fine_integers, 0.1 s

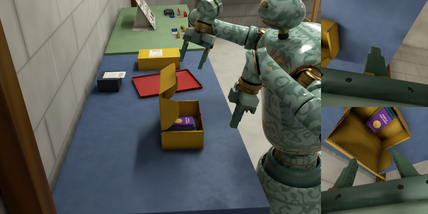R 479 -2 299, 35 17 -92, -83 51 -22, 71. L 376 309 213, 26 0 -97, 0 100 0, 0. Base. Camera 600 1154 768, 0 -87 -50, -100 2 -5
47895,-157,29940,-13855,23684,-373,7135,37571,30932,21258,-13,28778,44,0,0,0,0

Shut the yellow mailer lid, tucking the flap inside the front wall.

50676,-391,31280,-15576,22420,-460,7135,37594,30929,21261,-11,28778,47,0,8,16,3
